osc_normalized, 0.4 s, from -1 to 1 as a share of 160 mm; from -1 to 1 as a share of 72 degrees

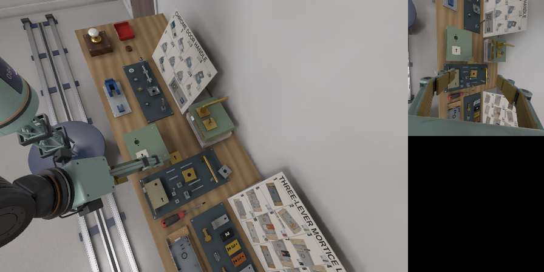R 439 -584 285, 57 13 -81, 82 -14 56, 130. Base. Camera 471 -761 891, 30 29 -91, 87 -46 14

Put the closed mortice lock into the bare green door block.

[-0.046, -0.180, -0.412, 0.395, -0.059, -0.518, -0.47, 0.000, 0.000, 0.000]
